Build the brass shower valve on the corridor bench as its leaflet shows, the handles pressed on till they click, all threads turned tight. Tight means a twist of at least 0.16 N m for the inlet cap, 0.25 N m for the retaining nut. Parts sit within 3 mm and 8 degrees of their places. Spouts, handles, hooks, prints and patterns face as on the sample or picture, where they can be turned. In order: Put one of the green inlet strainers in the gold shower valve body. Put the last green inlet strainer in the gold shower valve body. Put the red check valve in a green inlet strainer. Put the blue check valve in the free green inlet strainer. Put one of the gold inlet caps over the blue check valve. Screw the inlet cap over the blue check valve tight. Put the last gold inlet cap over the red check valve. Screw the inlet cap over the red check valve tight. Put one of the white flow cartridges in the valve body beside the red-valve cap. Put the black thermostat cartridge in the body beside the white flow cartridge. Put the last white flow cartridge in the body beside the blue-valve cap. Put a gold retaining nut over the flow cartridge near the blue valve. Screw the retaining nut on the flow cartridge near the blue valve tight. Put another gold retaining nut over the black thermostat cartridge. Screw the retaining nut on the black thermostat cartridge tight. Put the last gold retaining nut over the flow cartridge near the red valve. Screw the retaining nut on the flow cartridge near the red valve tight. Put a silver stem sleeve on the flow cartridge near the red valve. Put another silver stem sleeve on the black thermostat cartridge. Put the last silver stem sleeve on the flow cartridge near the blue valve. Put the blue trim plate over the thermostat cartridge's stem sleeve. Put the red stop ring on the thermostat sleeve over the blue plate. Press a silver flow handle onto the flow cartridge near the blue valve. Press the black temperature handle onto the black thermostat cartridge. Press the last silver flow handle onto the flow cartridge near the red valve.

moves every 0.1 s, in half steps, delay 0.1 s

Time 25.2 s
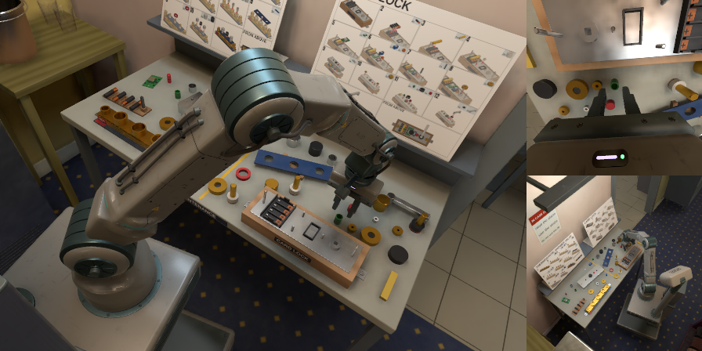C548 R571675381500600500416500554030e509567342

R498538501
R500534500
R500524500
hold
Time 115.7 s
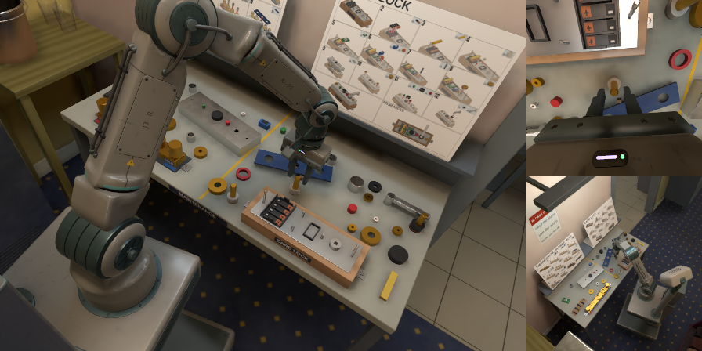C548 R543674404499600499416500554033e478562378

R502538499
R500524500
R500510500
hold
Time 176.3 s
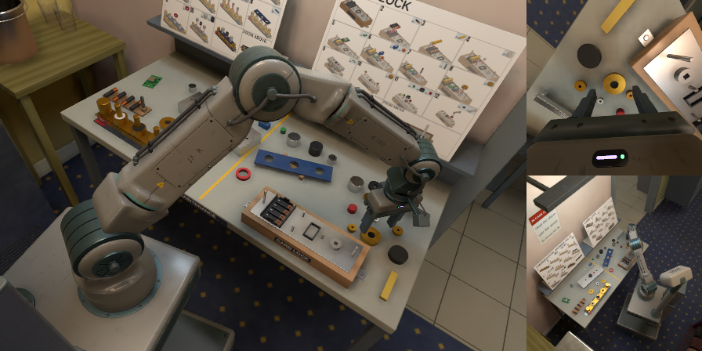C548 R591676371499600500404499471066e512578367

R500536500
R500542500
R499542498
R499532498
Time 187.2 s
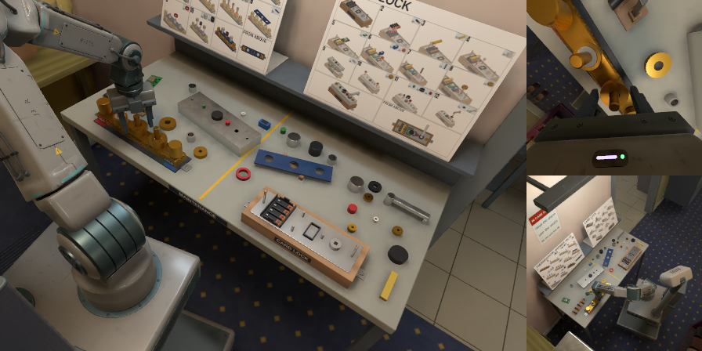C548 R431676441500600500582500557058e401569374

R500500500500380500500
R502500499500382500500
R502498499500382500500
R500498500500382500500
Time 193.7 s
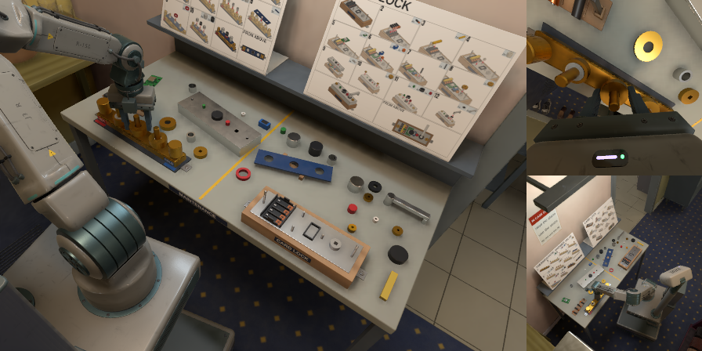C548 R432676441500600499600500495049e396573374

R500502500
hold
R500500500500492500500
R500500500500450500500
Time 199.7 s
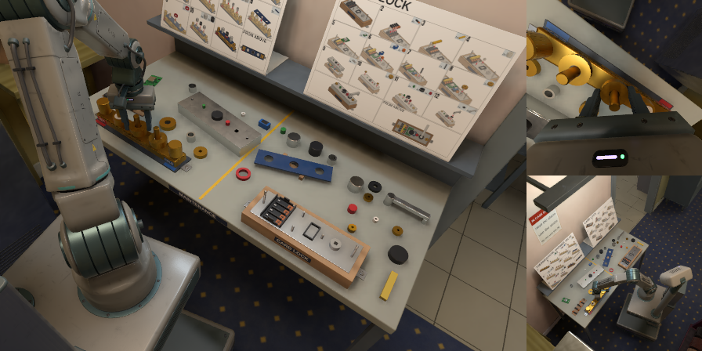C548 R431676441500600499400500500049e428558376

R501500502500624500500e459510495
R501500502500624500500
R501500502502624499500
R503500501501624497500
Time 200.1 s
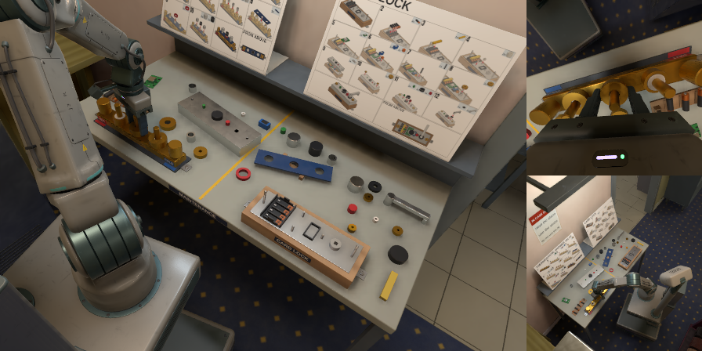C548 R431676441499600499437500577049e420560375

R503500501499624498500e451520497
R503500501500624500500
R503500501500624500500
R503500501500624500500
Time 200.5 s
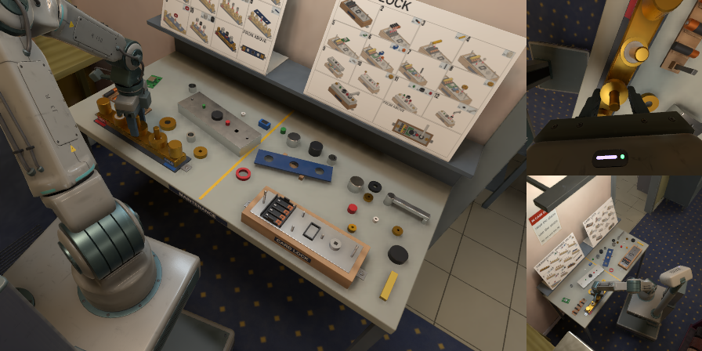C548 R431676441500600500519500598049e411563374

R502500499499624498500e444532501
R502500499499624498500
R502500499499624498500
R502500499500622500500
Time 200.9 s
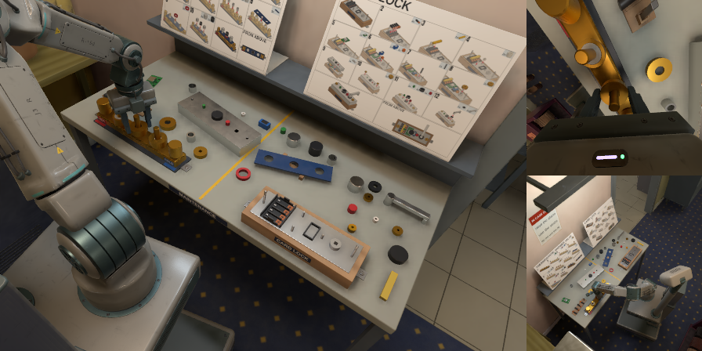C548 R431676441500600500588500547049e401569374

R502500499500614500500e451544502
R502500499500576500500
hold
hold
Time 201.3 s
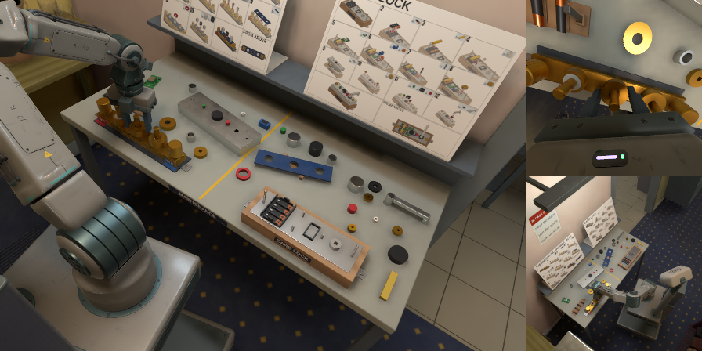C548 R432676441500600500597500477050e392576374

R500502500
R502502499500504500511
hold
hold
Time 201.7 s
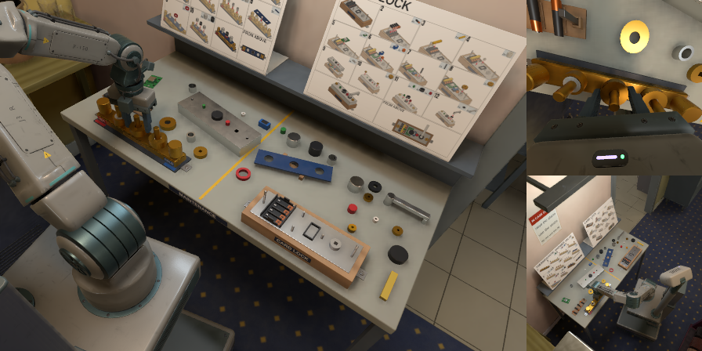C548 R432676441500600500597500475049e392577374

R500500500
hold
hold
R500486500
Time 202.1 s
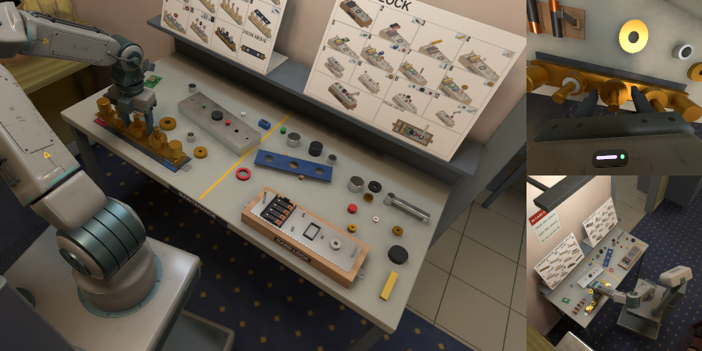C548 R432676441500600500596500473060e391577374

R500470500500496500500
R504448503500474500500
R507438508500448500500
R512442514500422500500
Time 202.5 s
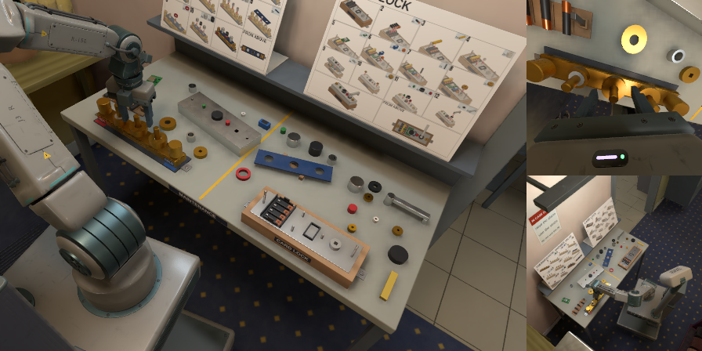C548 R432669441500600500599500485060e393574372

R515458515500402500500
R517472518500392500500
R517480518500388500500
R514486517500388500500
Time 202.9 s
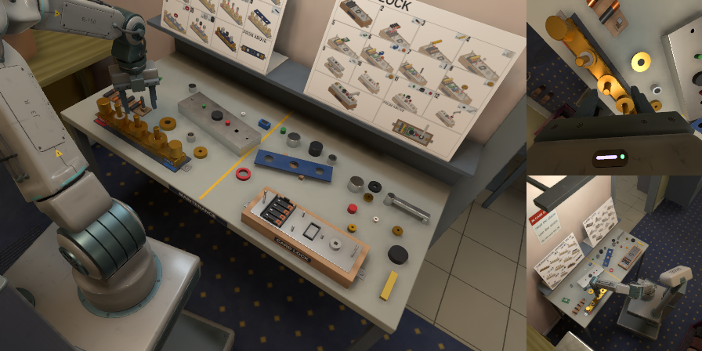C548 R435661445500600500586500551060e404565371

R514490517500390500503e545482512
R514494517500390500500e539488513
R516496516500390500500
R516498516500390500500
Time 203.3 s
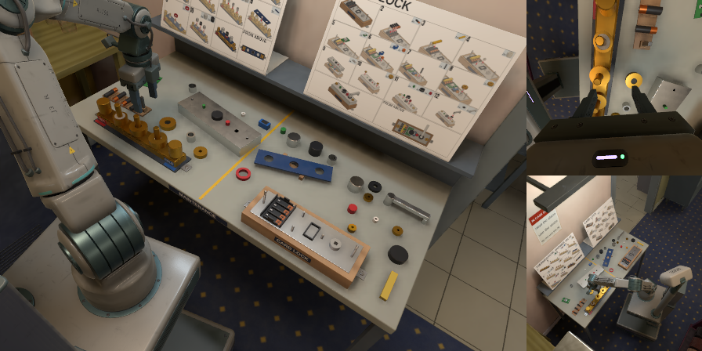C548 R438659448500600500524500597063e414561373

R516498516500390500500
R514500517500388500500
R514500517500388500500
R516504516500390500500e529500516
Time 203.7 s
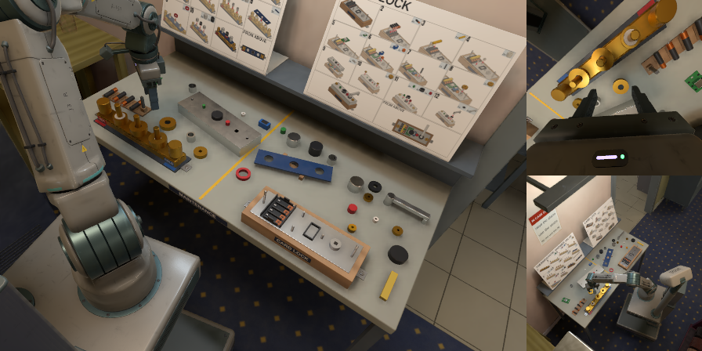C548 R441659452500600500448500585063e423559375

R514506517500390500500e526502518
R513510516500388500500e528504519
R514512517500388500503e530504518
R516516516500390500500e529506520
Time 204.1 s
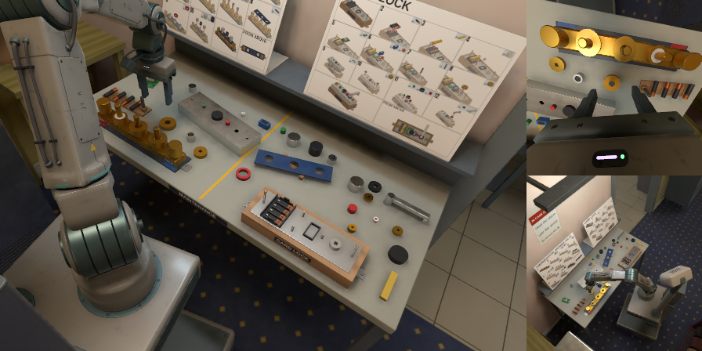C548 R444660455500600500403500523063e429559379

R516524516500392500500
R513538516500396500500
R512550514500406500500
R508554510500438500500
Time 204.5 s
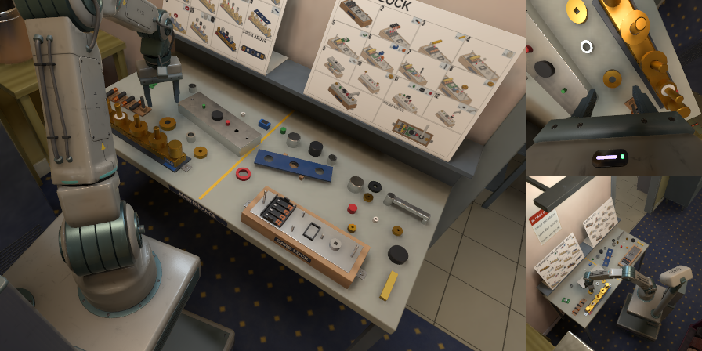C548 R446666459500600500413500450066e435561384

R505548504500470500500
R500530500500490500500
hold
R500502500
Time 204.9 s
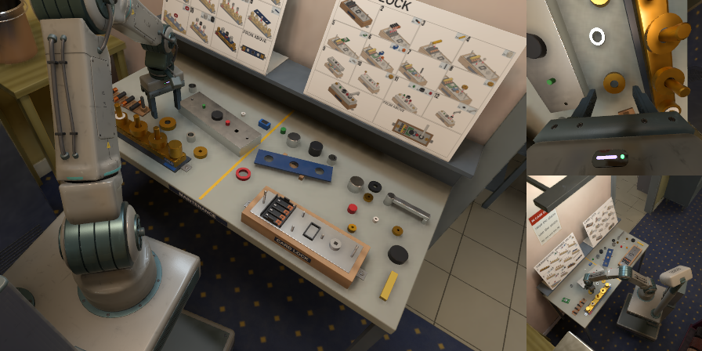C548 R447675459500600499426499432066e438564389

hold
hold
R502506499
R502514499
R500526500
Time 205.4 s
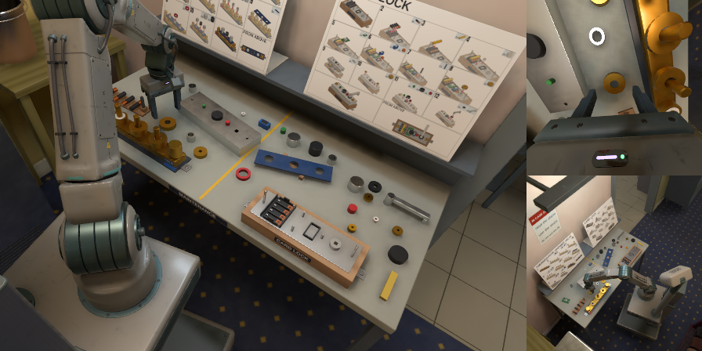C548 R447675459500600499426500433066e438565389

R500536500
R499542498
R500540500
R500530500
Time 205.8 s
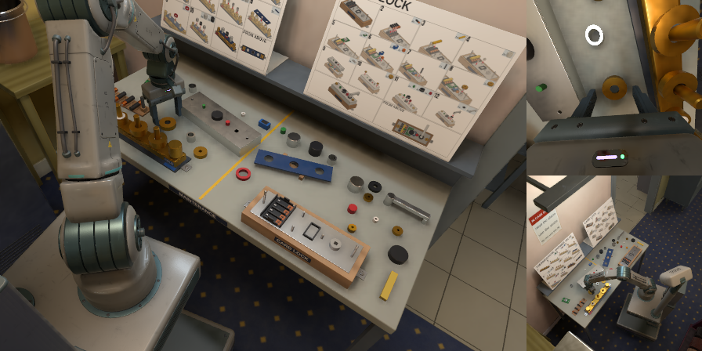C548 R447682459500600499426499433066e437567392

R502520499
R500510500
hold
R500500500
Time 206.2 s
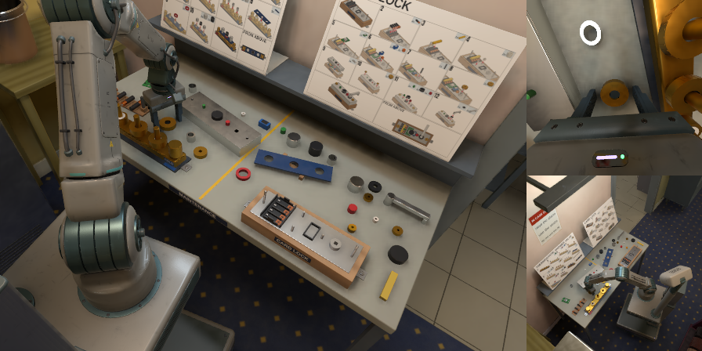C548 R447687459500600499426500433066e437569395

R502500499500500500460
R502500499500500500460
R500500500500500500460
R500500500500500500490
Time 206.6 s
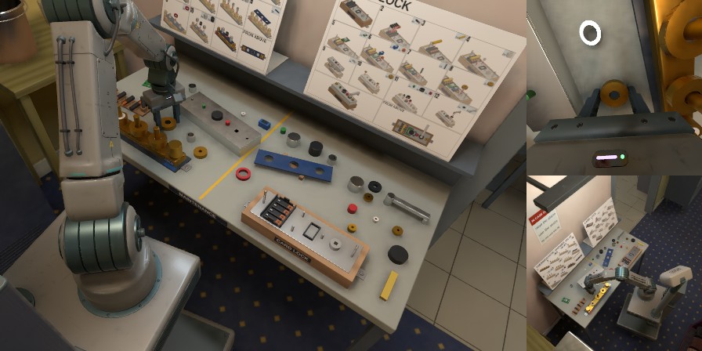C548 R447687459500600499426500433049e438569395

R500500500500500500490
R500500500500500500490
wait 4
R500486500
R500468500e493488483
R497438499500494500500
